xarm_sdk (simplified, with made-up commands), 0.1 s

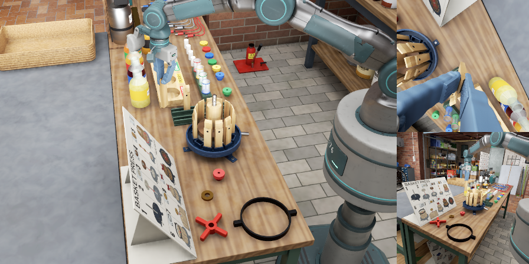R 720 -297 236, 1 -1 -100, 73 -68 2, 6. Camera 700 940 1034, -7 -76 -65, -100 9 -1
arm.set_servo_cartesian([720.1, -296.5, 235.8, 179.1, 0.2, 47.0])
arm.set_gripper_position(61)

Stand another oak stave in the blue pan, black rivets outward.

arm.set_servo_cartesian([709.1, -246.3, 250.4, 179.1, -0.2, 62.4])
arm.set_gripper_position(0)
